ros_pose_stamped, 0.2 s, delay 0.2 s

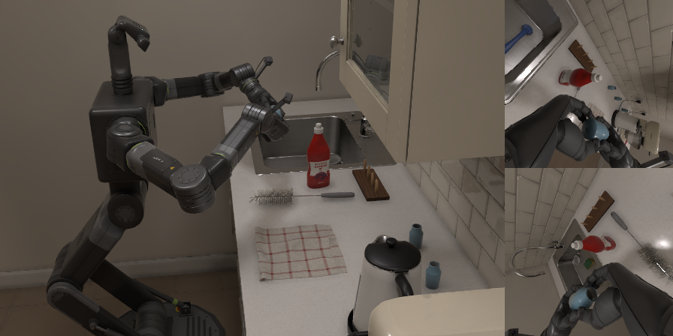R 469 -64 1179, 0 100 0, 57 0 -82, 30, tips 15 22 124, 24 69 126, 6 66 125, -11 43 56, -22 42 51. L 467 -27 1179, 3 -100 1, -64 -1 77, 30, tips 15 -23 124, 24 -69 125, 6 -67 125, -10 -40 60, -21 -40 55. Base. Camera 288 -1810 1875, 5 89 -45, 100 -8 -4
right_pose: {position: {x: 0.4686, y: -0.0639, z: 1.1789}, orientation: {x: -0.675, y: -0.213, z: -0.213, w: 0.673}}
right_gripper: {position: 0.0304}
right_thumb: {thumb_x: 0.0150, thumb_y: 0.0221, thumb_z: 0.1241}
right_index: {index_x: 0.0237, index_y: 0.0687, index_z: 0.1256}
right_middle: {middle_x: 0.0062, middle_y: 0.0665, middle_z: 0.1248}
right_ring: {ring_x: -0.0105, ring_y: 0.0433, ring_z: 0.0557}
right_little: {little_x: -0.0221, little_y: 0.0420, little_z: 0.0505}
left_pose: {position: {x: 0.4674, y: -0.0273, z: 1.1794}, orientation: {x: 0.664, y: -0.230, z: 0.252, w: 0.665}}
left_gripper: {position: 0.0301}
left_thumb: {thumb_x: 0.0150, thumb_y: -0.0229, thumb_z: 0.1241}
left_index: {index_x: 0.0242, index_y: -0.0690, index_z: 0.1255}
left_middle: {middle_x: 0.0058, middle_y: -0.0669, middle_z: 0.1249}
left_ring: {ring_x: -0.0097, ring_y: -0.0401, ring_z: 0.0603}
left_little: {little_x: -0.0211, little_y: -0.0397, little_z: 0.0546}
base: {forward: 0.0000, left: 0.0000, turn_left: 0.000}

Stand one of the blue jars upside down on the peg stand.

right_pose: {position: {x: 0.4683, y: -0.0597, z: 1.1795}, orientation: {x: -0.676, y: -0.214, z: -0.213, w: 0.672}}
right_gripper: {position: 0.0154}
right_thumb: {thumb_x: 0.0163, thumb_y: 0.0330, thumb_z: 0.1221}
right_index: {index_x: 0.0227, index_y: 0.0615, index_z: 0.1240}
right_middle: {middle_x: 0.0061, middle_y: 0.0622, middle_z: 0.1235}
right_ring: {ring_x: -0.0108, ring_y: 0.0436, ring_z: 0.0555}
right_little: {little_x: -0.0217, little_y: 0.0419, little_z: 0.0505}
left_pose: {position: {x: 0.4673, y: -0.0233, z: 1.1794}, orientation: {x: 0.663, y: -0.230, z: 0.253, w: 0.666}}
left_gripper: {position: 0.0156}
left_thumb: {thumb_x: 0.0161, thumb_y: -0.0394, thumb_z: 0.1201}
left_index: {index_x: 0.0228, index_y: -0.0593, index_z: 0.1233}
left_middle: {middle_x: 0.0058, middle_y: -0.0602, middle_z: 0.1228}
left_ring: {ring_x: -0.0097, ring_y: -0.0411, ring_z: 0.0569}
left_little: {little_x: -0.0212, little_y: -0.0407, little_z: 0.0522}
base: {forward: 0.0016, left: -0.0088, turn_left: -0.030}
